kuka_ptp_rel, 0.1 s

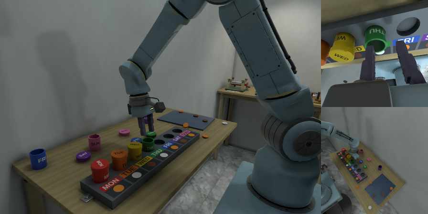R joints -35 27 -25 115 0 61 -17, 451 119 83, -19 0 -98, 0 -100 0, 32. Torso joints 481. Base. Camera 73 586 343, 54 -79 -28, -82 -57 3

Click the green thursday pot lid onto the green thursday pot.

PTP_REL {A1 -0.02, A2 0.19, A3 -0.06, A4 -0.43, A5 -0.43, A6 0.76, A7 -0.04}
